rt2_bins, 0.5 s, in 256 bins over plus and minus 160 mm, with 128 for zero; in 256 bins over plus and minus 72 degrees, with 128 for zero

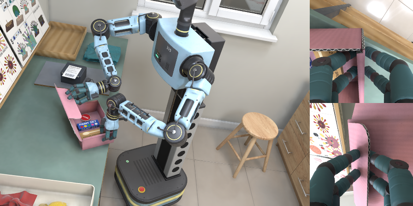R 559 -45 1004, 99 0 -16, -16 0 -99, 1, tips 19 -9 132, 19 9 131, -19 9 130, -19 -9 131. L 426 119 853, 14 0 -99, 1 100 0, 6, tips 19 10 131, 19 -12 131, -19 -11 131, -19 11 131. Base. Camera 842 1037 1960, -44 -63 -64, -88 44 18

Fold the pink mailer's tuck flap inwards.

0 56 115 159 131 179 127 198 128 114 127 128 141 128 128 141 128 128 115 128 128 128 145 128 128 128 188 128 141 129 128 114 128 128 115 128 128 139 128 128 128 128
